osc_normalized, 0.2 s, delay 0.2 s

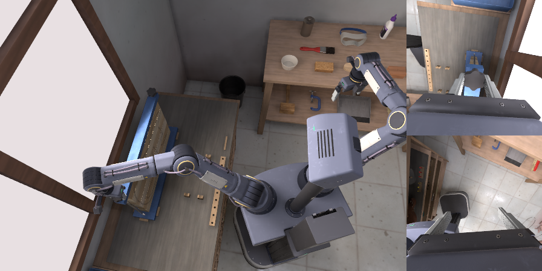R 355 -371 400, 0 0 -100, 0 -100 0, 110. L 181 724 421, 0 0 -100, 40 91 0, 44. Base. Camera -218 361 1517, 46 -4 -89, -26 -96 -9

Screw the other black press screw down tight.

[0.000, 0.000, 0.000, 0.000, 0.000, 0.000, -1.00, 0.001, 0.003, 0.000, 0.004, -0.004, -0.664, 0.37, 0.000, 0.000, 0.000]
